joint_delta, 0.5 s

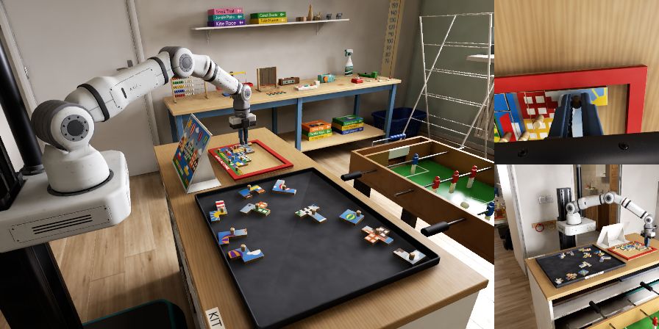R joints -32 70 52 0 58 -61, 668 386 35, -1 -1 -100, 100 6 -1, 10. Torso joints 552. Base. Camera 235 -860 536, 30 85 -42, 93 -36 -5

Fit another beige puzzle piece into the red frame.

R500504497500500495515
